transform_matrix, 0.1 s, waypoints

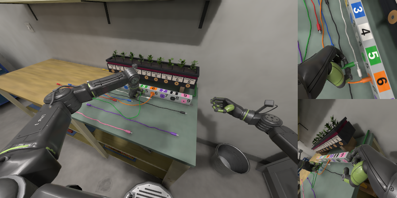R 545 -242 110, -3 98 -21, 100 3 -1, 8, tips 17 30 106, 18 64 107, 6 44 74, -10 40 66, -22 39 60. L 616 170 51, 36 -55 -76, -7 -82 56, 2, tips 18 -34 107, 18 -57 107, 7 -45 63, -10 -43 56, -22 -42 51. Base. Camera 105 15 505, 72 15 -68, 20 -98 0
right matrix: 0.005 1.000 -0.029 0.545 0.209 0.027 0.977 -0.242 0.978 -0.011 -0.209 0.110; gripper: 0.008; thumb: 0.017 0.030 0.106; index: 0.018 0.064 0.107; middle: 0.006 0.044 0.074; ring: -0.010 0.040 0.066; little: -0.022 0.039 0.060
left matrix: 0.931 -0.071 0.359 0.616 0.147 -0.825 -0.546 0.170 0.334 0.561 -0.757 0.051; gripper: 0.002; thumb: 0.018 -0.034 0.107; index: 0.018 -0.057 0.107; middle: 0.007 -0.045 0.063; ring: -0.010 -0.043 0.056; little: -0.022 -0.042 0.051
base: 0.000 0.000 0.000

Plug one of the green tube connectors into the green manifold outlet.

right matrix: 0.006 1.000 -0.029 0.546 0.217 0.027 0.976 -0.241 0.976 -0.012 -0.216 0.110; gripper: 0.009; thumb: 0.017 0.029 0.107; index: 0.017 0.064 0.107; middle: 0.006 0.044 0.075; ring: -0.010 0.041 0.066; little: -0.021 0.039 0.060
left matrix: 0.929 -0.064 0.364 0.629 0.156 -0.825 -0.543 0.179 0.335 0.561 -0.757 0.030; gripper: 0.000; thumb: 0.018 -0.039 0.105; index: 0.020 -0.052 0.104; little: -0.021 -0.041 0.052
base: 0.000 0.000 -0.001
